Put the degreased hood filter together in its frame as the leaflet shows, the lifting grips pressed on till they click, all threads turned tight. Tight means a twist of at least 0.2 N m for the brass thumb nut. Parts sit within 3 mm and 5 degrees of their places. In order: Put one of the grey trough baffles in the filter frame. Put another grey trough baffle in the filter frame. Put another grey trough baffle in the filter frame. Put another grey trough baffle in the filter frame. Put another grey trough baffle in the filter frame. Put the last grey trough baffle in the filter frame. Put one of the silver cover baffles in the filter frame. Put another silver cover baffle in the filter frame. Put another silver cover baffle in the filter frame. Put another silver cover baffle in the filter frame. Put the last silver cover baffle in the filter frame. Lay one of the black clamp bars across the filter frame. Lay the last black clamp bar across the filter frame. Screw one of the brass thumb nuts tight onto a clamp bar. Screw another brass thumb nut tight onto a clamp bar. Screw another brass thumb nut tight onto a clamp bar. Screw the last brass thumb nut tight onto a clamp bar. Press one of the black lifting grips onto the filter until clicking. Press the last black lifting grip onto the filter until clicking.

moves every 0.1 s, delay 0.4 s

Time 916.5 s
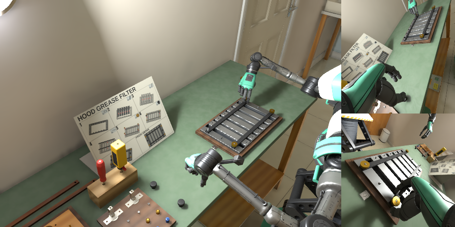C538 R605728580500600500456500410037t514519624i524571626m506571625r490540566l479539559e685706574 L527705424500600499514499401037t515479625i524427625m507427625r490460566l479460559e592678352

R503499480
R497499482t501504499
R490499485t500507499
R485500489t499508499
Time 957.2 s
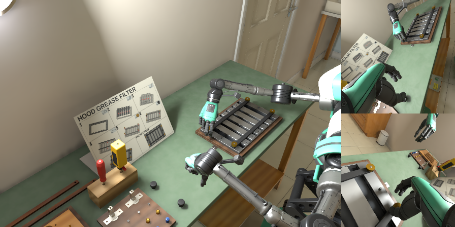C538 R548728513500600501465500406038t518518625i524571625m506570625r490540566l478539559e633698544 L527705424500600499514499401037t515479625i524427625m507427625r490460566l479460559e592677352

R489500514t494499500
R496500518t494496500
R504501519t495494501
R511501515t497492501
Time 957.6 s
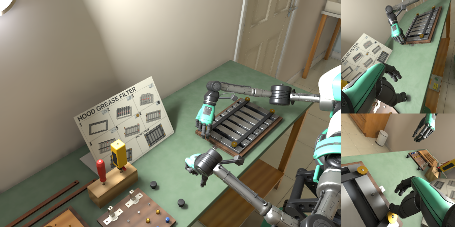C538 R543728509500600500465500406031t520525624i524571625m506570625r490540566l478539559e629695538 L527705423500600499514499401037t515479625i524427625m507427625r490460566l479460559e592678352

R517501509t500490502
R519500501t503491501
R518500493t506495501
R512500486t506500500
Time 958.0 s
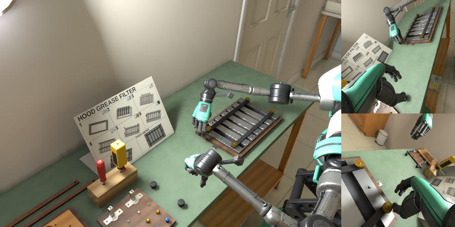C538 R540728514500600500465500406027t512529623i524571625m506570625r490540566l478539559e627692536 L527705423500600500514499401037t515479625i524427625m507427625r490460566l479460559e592678352

R504500482t505503500
R496500483t503504500
R489500485t500506500
R485500493t499505500
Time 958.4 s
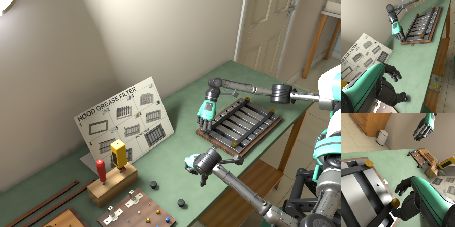C538 R546728516500600500465500406039t512517625i524571625m506570625r490540566l478539559e633698544 L527705424500600499514499401037t515479625i524427625m507427625r490460566l479460559e592678352

R482499500t496506499
R483499509t493504499
R488500515t492501499
R496501519t494498500e498488502
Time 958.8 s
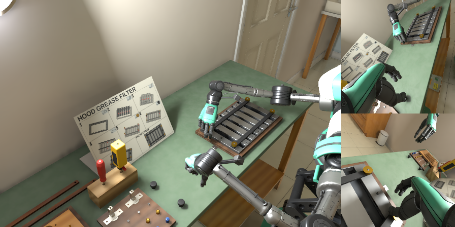C538 R547728510500600500465500406038t519518625i524571625m506570625r490540566l478539559e632698542 L527705424500600499514499401037t515479625i524427625m507427625r490460566l479460559e592678352

R505500519t497496501e505495513
R511499515t499496501e510504519
R516500507t502496501
R515500503
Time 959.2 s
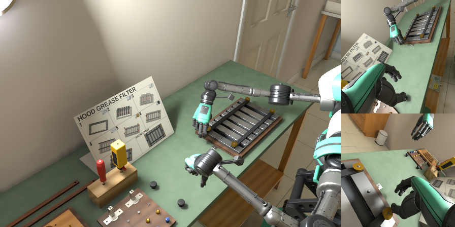C538 R540728511501600500465500406029t515527623i524571625m506570625r490540566l478539559e627692535 L527705423500600499514499401037t515479625i524427625m507427625r490460566l479460559e592677352

R510500502t505499500
R504499503t504501500
hold
hold
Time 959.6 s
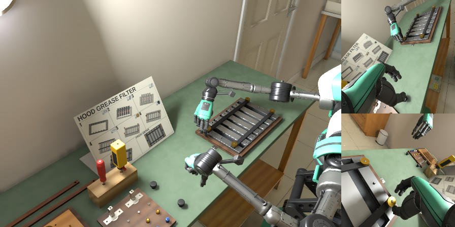C538 R543728517500600500465500406034t510522624i524571625m506570625r490540566l478539559e630693542 L527705424500600499514499401037t515479625i524427625m507427625r490460566l479460559e592678352

Rt500501500
hold
R501499498
R505499492
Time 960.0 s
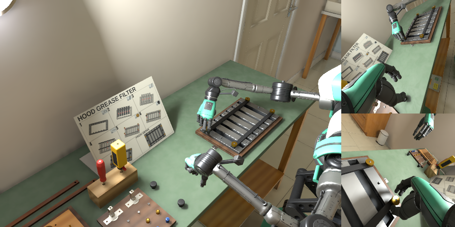C538 R546728518500600500465500406035t515522625i524571625m506570625r490540566l478539559e632695544 L527705424500600499514499401037t515479625i524427625m507427625r490460566l479460559e592678352

R508499485
R506500481499499500500
R500499480t500504499
R492500482
R486500487t498507499
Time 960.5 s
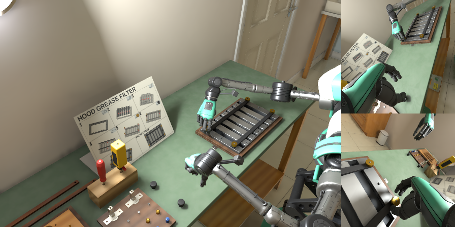C538 R546728517500600500465500406035t515521625i524571625m506570625r490540566l478539559e633695545 L527705424500600499514499401037t515479625i524427625m507427625r490460566l479460559e592678352

R482500497
R482500505t496502500
R487500512t498499500
R493500517
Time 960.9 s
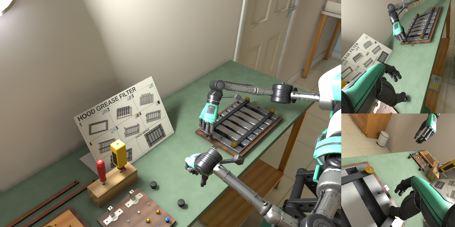C538 R547728510500600499466500406035t518521624i524571625m506570625r490540566l478539559e632697544 L527705424500600499514499401037t515479625i524427625m507427625r490460566l479460559e592678352

R500499518t500497500
R507500517t500494501
R514501512t501493501
R519501506t503492502
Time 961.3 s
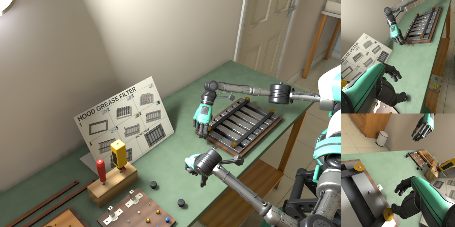C538 R540728510501600499466499406030t514526624i524571625m506570625r490540566l478539559e627692536 L527705423500600499514499401037t515479625i524427625m507427625r490460566l479460559e592678352

R520500497t506493501
R517500488t507498501e513511516
R508499482t504501500
R500500481t502503500
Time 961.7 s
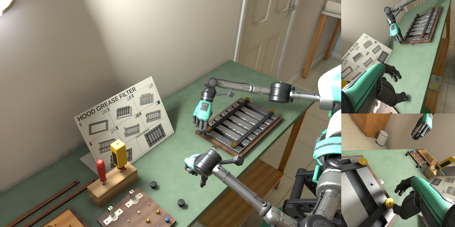C538 R542728516500600499466499406031t510525623i524571625m506570625r490540566l478539559e629692539 L527705423500600500514499401037t515479625i524427625m507427625r490460566l479460559e592678352

R492500484t500504500
R487500490t498504499
R483499497t497504499
R482500504t494503499
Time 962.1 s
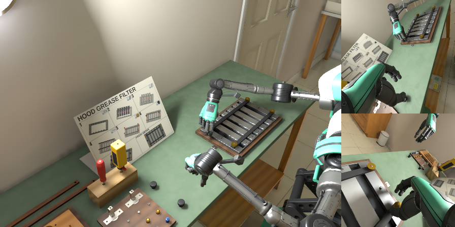C538 R548728513500600500466500406038t517518625i524571625m506570625r490540566l478539559e634697546 L527705424500600499514499401037t515479625i524427625m507427625r490460566l479460559e592678352

R486500512t493501500
R492500517t493498500
R501500519
R508500517t498495501
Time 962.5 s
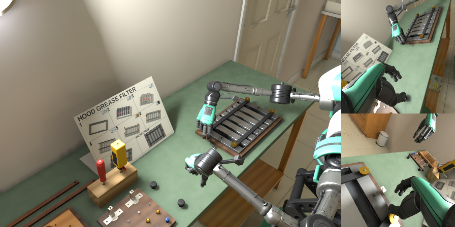C538 R544728508500600499466499406033t521523624i524571625m506570625r490540566l478539559e630695540 L527705424500600499514499401037t515479625i524427625m507427625r490460566l479460559e592678352

R514500511t501497501
R517500504t503496501
R518500495t504498501
R515500488t506500500
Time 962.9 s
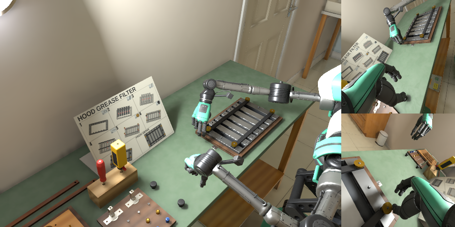C538 R540728514500600499466499406031t513525624i524571625m506570625r490540566l478539559e627690536 L527705423500600499514499401037t515479625i524427625m507427625r490460566l479460559e592678352

R508499482t505503500
R500499481t504505499
R492500483t501506499
R486500489t499506499
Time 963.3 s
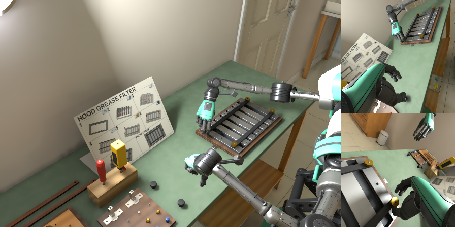C538 R546728517500600500466500406037t511519625i524571625m506570625r490540566l478539559e632695544 L527705424500600499514499401037t515479625i524427625m507427625r490460566l479460559e592678352

R483500497t498503500
R483500505t497501500
R487500512t496499500
R492500516t496497500
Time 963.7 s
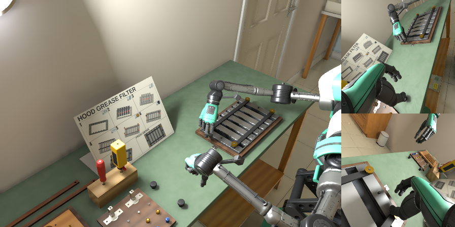C538 R547728510500600500466500406035t518521624i524571625m506570625r490540566l478539559e632697543 L527705424500600499514499401037t515479625i524427625m507427625r490460566l479460559e592678352

R500500518t497495501
R507500518t499493501
R515500512t501492502
R518500506e516513524
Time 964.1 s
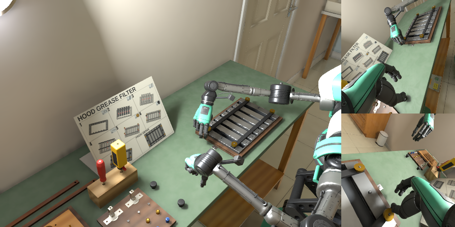C538 R540728510501600499466499406028t517528624i524571625m506570625r490540566l478539559e627692536 L527705423500600499514499401037t515479625i524427625m507427625r490460566l479460559e592678352

R514500503t504496501
R507500503t504500500
R502499502t502502499
Rt501503499
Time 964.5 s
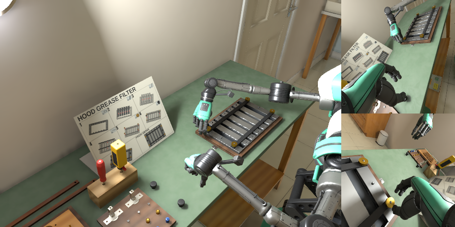C538 R542728517500600499466499406034t511523624i524571625m506570625r490540566l478539559e629693540 L527705424500600499514499401037t515479625i524427625m507427625r490460566l479460559e592678352

hold
hold
R505500493501501500500t500501500
R508499485
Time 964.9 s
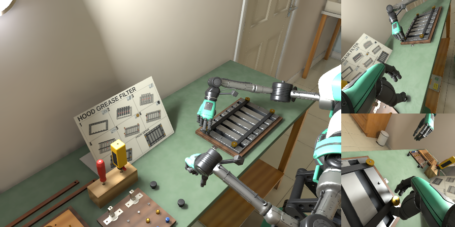C538 R546728518500600499466500406036t515520625i524571625m506570625r490540566l478539559e632695544 L527705424500600499514499401037t515479625i524427625m507427625r490460566l479460559e592678352

R506499481
R500499481
R492500482t499506500
R486500488
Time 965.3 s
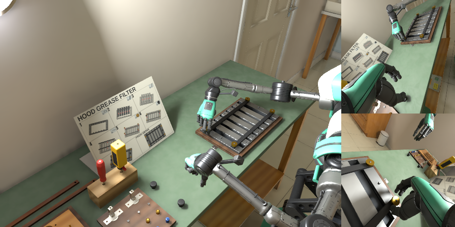C538 R546728517500600500466500406035t515522624i524571625m506570625r490540566l478539559e633695545 L527705424500600499514499401037t515479625i524427625m507427625r490460566l479460559e592678352

R482499496t496506499
R481499504t493506499
R486500512t493501499
R492500517t496499500
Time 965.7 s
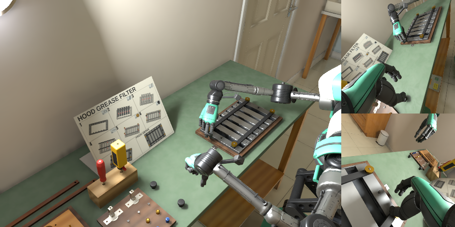C538 R547728510500600500465501406037t518519625i524571625m506570625r490540566l478539559e633697544 L527705424500600499514499401037t515479625i524427625m507427625r490460566l479460559e592678352

R501500518t499497500
R508500517t501495501
R514500511t502496501
R517500505t504495501
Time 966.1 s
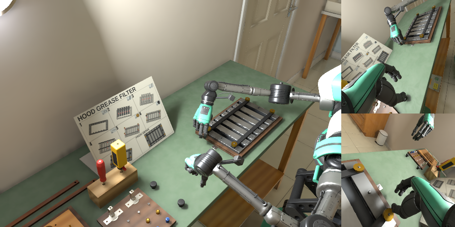C538 R540728510501600500465500406030t514527624i524571625m506570625r490540566l478539559e627692537 L527705423500600499514499401037t515479625i524427625m507427625r490460566l479460559e592678352

R518500495t505497501
R516499488t506500500
R508499483t504502500e505505506
R500500481t503504499e499499498
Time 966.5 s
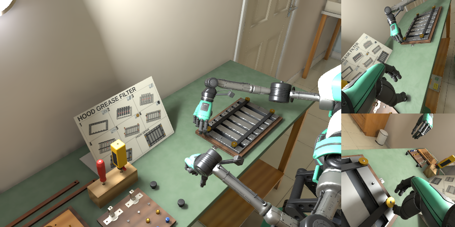C538 R542728517500600500465500406033t511524624i524571625m506570625r490540566l478539559e629693540 L527705424500600499514499401037t515479625i524427625m507427625r490460566l479460559e592678352

R492500484t501504499
R487499489t499503499
R483500497t497502500
R482500504t496501500
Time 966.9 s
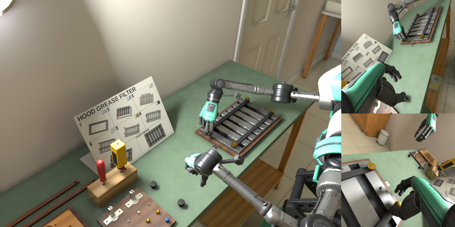C538 R548728514500600501465501406037t517519625i524571625m506570625r490540566l478539559e634697546 L527705424500600499514499401037t515479625i524427625m507427625r490460566l479460559e592678352

R486500513
R493500517t496497501
R501500519t497495501
R508500517t498493501
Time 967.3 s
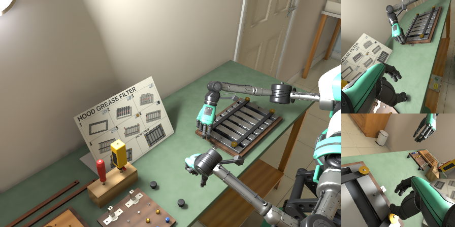C538 R544728509500600500465500406032t519524624i524571625m506570625r490540566l478539559e630694540 L527705423500600499514499401037t515479625i524427625m507427625r490460566l479460559e592678352

R515501513t500490502
R518501505t502492501
R518500496t504496501
R515499488t504499500
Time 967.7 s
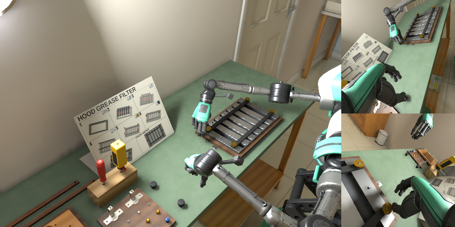C538 R540728513500600500465500406026t513530623i524571625m506570625r490540566l478539559e627690536 L527705423500600499514499401037t515479625i524427625m507427625r490460566l479460559e592678352

R508499483t503502500
R500499482t502504499
R492500484t500505499
R487500489t499506499
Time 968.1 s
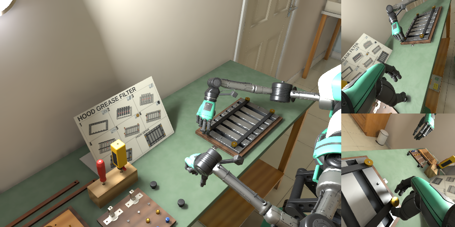C538 R546728517500600500465500406038t513519625i524571625m506570625r490540566l478539559e632695544 L527705424500600499514499401037t515479625i524427625m507427625r490460566l479460559e592678352

R483500496t497505499
R482500504t493505500
R485500512t492502500
R492500517t494499500
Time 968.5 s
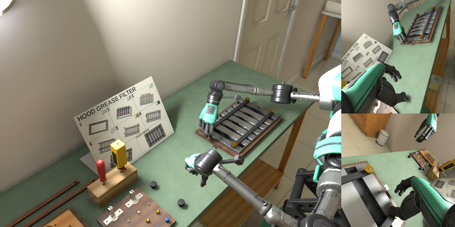C538 R547728510500600501465501406037t518519625i524571625m506570625r490540566l478539559e633697544 L527705424500600499514499401037t515479625i524427625m507427625r490460566l479460559e592678352

R501500519t496496500
R508499517t499495501
R514500512t501495501
R517499505t503496501
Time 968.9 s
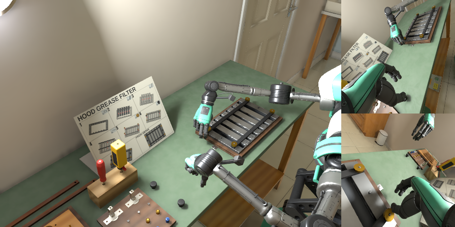C538 R540728510500600500465500406028t515528624i524571625m506570625r490540566l478539559e627692537 L527705423500600499514499401037t515479625i524427625m507427625r490460566l479460559e592678352

R514500504t504498501
R508499506t505500500e507501511
R503500505
Rt501501500
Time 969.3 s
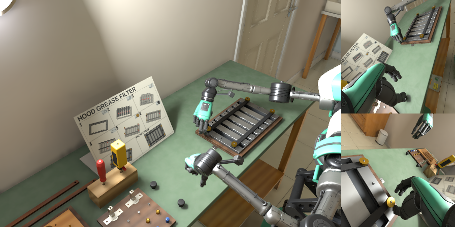C538 R542728517500600500465500406033t510523624i524571625m506570625r490540566l478539559e629693540 L527705424500600499514499401037t515479625i524427625m507427625r490460566l479460559e592678352

Rt500501500
hold
hold
Rt500506500i500495500m500496501
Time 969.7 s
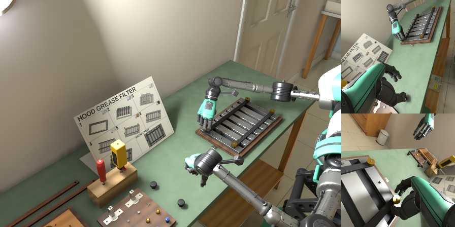C538 R546728519500600500465500406035t515521625i524571625m506570625r490540566l478539559e633695545 L527705424500600499514499401037t515479625i524427625m507427625r490460566l479460559e592678352

hold
Rt500505500i500495500m500495500
Rt500505500i500495500m500494500
Rt500505500i500495500m500494500
Rt500500499i500495500m500500499
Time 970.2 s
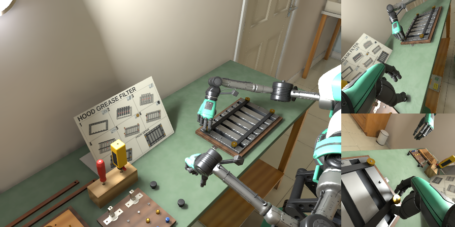C538 R546728519500600500465500406029t515525625i524568625m506568625r490540566l478539559e633695545 L527705424500600499514499401037t515479625i524427625m507427625r490460566l479460559e592678352

Rt500507498i499497499m500496498
R500500501t501518494i498493497m500491496r500500498l501500498
Rt502522493i498492497m500489496r500500497
Ri499491497r500500497l501501497
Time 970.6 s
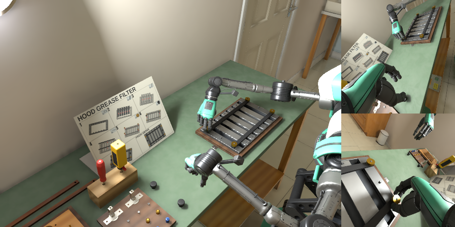C538 R546728519500600500465500406021t515528625i524563626m506564626r490540566l478539559e633695545 L527705424500600499514499401037t515479625i524427625m507427625r490460566l479460559e592678352

Rt502519494m499490496r500500497
Rr500500497l500500498
R500498500500507500500i498491497r500500497l500500498
R500498500500521500500
R500499500500531501500r500501497l500501498
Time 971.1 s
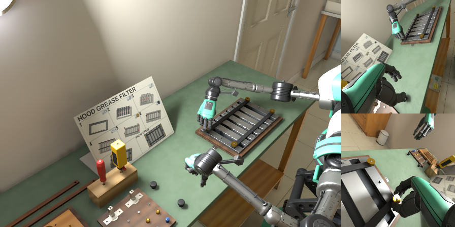C538 R546728519500600500465500406018t515530624i524563625m507564625r490540563l479540557e633695545 L527705424500600499514499401037t515479625i524427625m507427625r490460566l479460559e592678352

R500498500500535501500
R500498499499536500500r500501498l500501498
R500498499499536500500
R500498499500535500500r500501498l500501498
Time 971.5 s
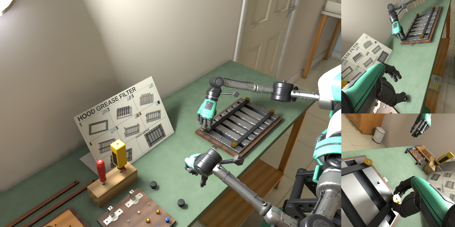C538 R546728519501600500454501411018t515530624i524563625m506563625r490540560l479540554e635697548 L527705424500600499514499401037t515479625i524427625m507427625r490460566l479460559e592678352

R500498498500535500500
R500498498500532500500t505519494r499501499
R500498499500526501500t506521493i498491497r499501500e500498502
R500498499500519500500t507524491i497489496m500489495
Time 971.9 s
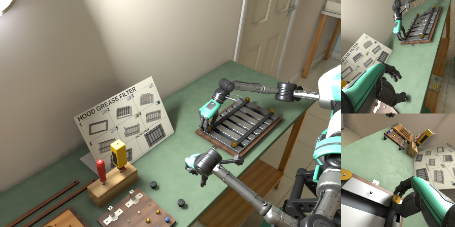C538 R546728519500600500417500444018t514530624i524563625m506563625r490541557l478541552e643701555 L527705424500600499514499401037t515479625i524427625m507427625r490460566l479460559e592678352

R500498499500514500500t508526490i497488496m500487495
R499498499500509500500t508527489i497487495m500487494
hold
R500498499t509528489
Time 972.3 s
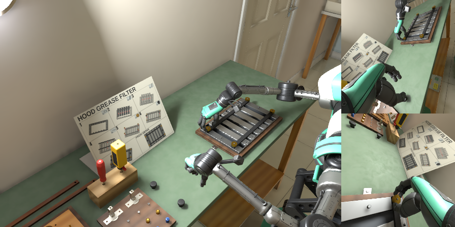C538 R546729519500600500401500484018t512530624i524562625m506563625r490542556l478542551e645702557 L527705424500600499514499401037t515479625i524427625m507427625r490460566l479460559e592678352

hold
hold
R500498499500511499500t510530488i498486495m499486494
R500498499500521499500
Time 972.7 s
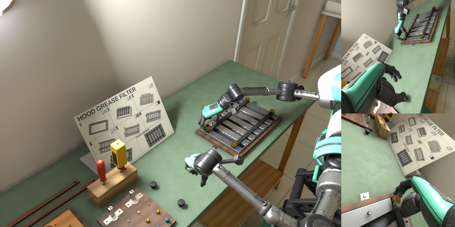C538 R546728519499600500400499498018t512530624i524562625m506563625r490543556l478542551e644702557 L527705424500600499514499401037t515479625i524427625m507427625r490460566l479460559e592678352

R500498499500526500500
R499498499500526500500
R499498499500526500500
R499498499500526500500t511531487e487495487
R499498499501524500500
